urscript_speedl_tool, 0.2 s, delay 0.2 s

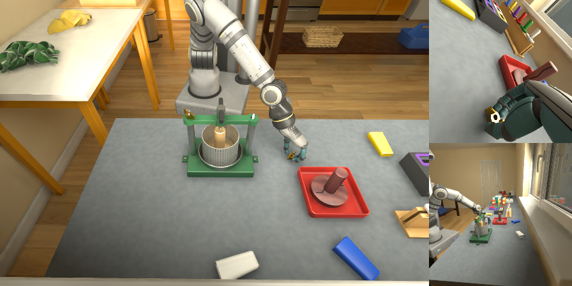R 247 560 456, 0 100 0, 68 0 -73, 19, tips 13 24 105, 17 56 105, 4 55 105. Base. Camera 576, 0 74 67, 100 0 0

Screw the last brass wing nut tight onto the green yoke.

speedl(in_tool([0.000, 0.000, 0.000, 0.00, 0.00, 0.00]), a=5)
rq_move(255)
set_thumb([0.000, 0.000, 0.000])
set_index([0.000, -0.013, 0.001])
set_middle([0.000, -0.014, 0.000])
set_base([0.000, 0.000, 0.00])
